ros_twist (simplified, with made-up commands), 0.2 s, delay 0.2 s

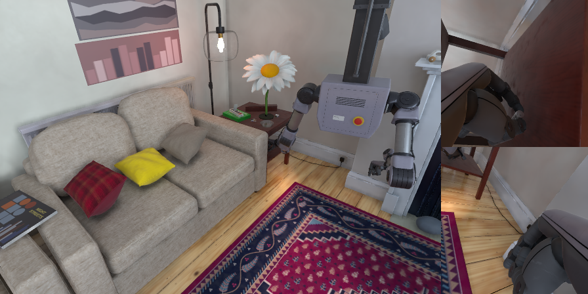R 197 -183 332, 6 21 -97, 82 54 17, 0, tips 21 44 80, 20 47 124, 5 44 75, -11 40 66, -27 38 60. L 389 572 212, -20 54 -82, -81 -56 -18, 0, tips 16 -37 124, 21 -58 125, 5 -44 64, -12 -43 57, -28 -40 52. Base. Camera -1364 -72 1315, 73 46 -50, 51 -86 -5

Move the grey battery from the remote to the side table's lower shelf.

right_twist: {linear: {x: 0.000, y: 0.000, z: 0.000}, angular: {x: 0.00, y: 0.00, z: 0.00}}
right_gripper: {position: 0.000}
right_thumb: {thumb_x: 0.000, thumb_y: 0.000, thumb_z: 0.000}
right_index: {index_x: 0.000, index_y: 0.000, index_z: 0.000}
right_middle: {middle_x: 0.000, middle_y: 0.000, middle_z: 0.000}
right_ring: {ring_x: 0.000, ring_y: 0.000, ring_z: 0.000}
right_little: {little_x: 0.000, little_y: 0.000, little_z: 0.000}
left_twist: {linear: {x: 0.003, y: 0.002, z: -0.021}, angular: {x: 0.00, y: 0.00, z: 0.00}}
left_gripper: {position: 0.000}
left_thumb: {thumb_x: 0.000, thumb_y: 0.000, thumb_z: 0.000}
left_index: {index_x: 0.000, index_y: 0.000, index_z: 0.000}
left_middle: {middle_x: 0.000, middle_y: 0.001, middle_z: 0.007}
left_ring: {ring_x: 0.000, ring_y: 0.000, ring_z: 0.000}
left_little: {little_x: 0.000, little_y: 0.000, little_z: 0.000}
cmd_vel: {linear: {x: 0.000, y: 0.000}, angular: {z: 0.00}}
